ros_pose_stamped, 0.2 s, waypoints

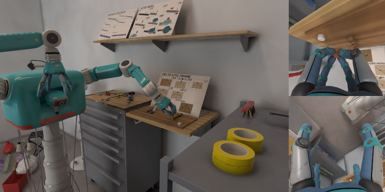R 395 -144 269, 0 0 -100, 0 100 0, 126, tips 0 -73 123, 72 0 123, 0 72 123, -72 0 123. L 664 411 73, 39 56 -73, -87 -3 -49, 11, tips 0 11 123, 13 0 123, 0 -13 123, -11 0 123. Base. Camera 1139 -540 431, -57 79 -24, 81 58 0
right_pose: {position: {x: 0.3951, y: -0.1436, z: 0.2694}, orientation: {x: -0.002, y: -1.000, z: 0.000, w: 0.001}}
right_gripper: {position: 0.1261}
right_thumb: {thumb_x: 0.0000, thumb_y: -0.0726, thumb_z: 0.1232}
right_index: {index_x: 0.0724, index_y: 0.0000, index_z: 0.1233}
right_middle: {middle_x: 0.0000, middle_y: 0.0724, middle_z: 0.1233}
right_ring: {ring_x: -0.0724, ring_y: 0.0000, ring_z: 0.1233}
left_pose: {position: {x: 0.6645, y: 0.4109, z: 0.0734}, orientation: {x: -0.716, y: 0.593, z: 0.032, w: 0.366}}
left_gripper: {position: 0.0108}
left_thumb: {thumb_x: 0.0000, thumb_y: 0.0114, thumb_z: 0.1226}
left_index: {index_x: 0.0125, index_y: 0.0000, index_z: 0.1231}
left_middle: {middle_x: 0.0000, middle_y: -0.0127, middle_z: 0.1228}
left_ring: {ring_x: -0.0113, ring_y: 0.0000, ring_z: 0.1234}
base: {forward: 0.0000, left: 0.0000, turn_left: 0.000}

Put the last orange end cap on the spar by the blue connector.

right_pose: {position: {x: 0.3941, y: -0.1434, z: 0.2698}, orientation: {x: 0.000, y: -1.000, z: 0.000, w: 0.001}}
right_thumb: {thumb_x: 0.0000, thumb_y: -0.0725, thumb_z: 0.1232}
right_middle: {middle_x: 0.0000, middle_y: 0.0723, middle_z: 0.1233}
left_pose: {position: {x: 0.6226, y: 0.4195, z: 0.0990}, orientation: {x: -0.830, y: 0.430, z: -0.001, w: 0.356}}
left_gripper: {position: 0.0000}
left_thumb: {thumb_x: 0.0000, thumb_y: 0.0080, thumb_z: 0.1208}
left_index: {index_x: 0.0053, index_y: 0.0000, index_z: 0.1196}
left_middle: {middle_x: 0.0000, middle_y: -0.0066, middle_z: 0.1198}
left_ring: {ring_x: -0.0037, ring_y: 0.0000, ring_z: 0.1196}
base: {forward: 0.0006, left: 0.0000, turn_left: -0.001}
